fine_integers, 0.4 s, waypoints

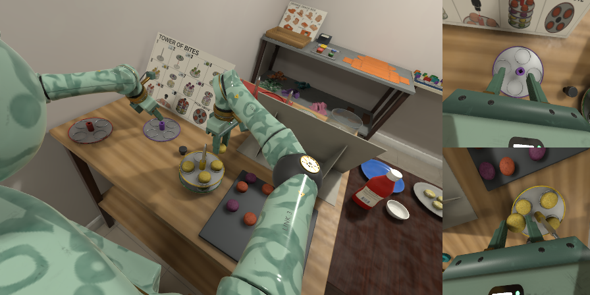R 577 -94 131, -4 -8 -100, -95 30 2, 39. L 669 210 81, 47 -17 -87, -36 -93 -1, 46. Base. Camera 98 -188 605, 70 13 -70, 34 -93 16
57698,-9410,13112,18111,-24646,628,3857,66911,21012,8088,29022,-5402,7810,4585,0,0,0

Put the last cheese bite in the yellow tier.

56883,-3403,10019,16349,-25894,586,3714,66902,21035,8079,28995,-5525,7719,4585,21,15,3
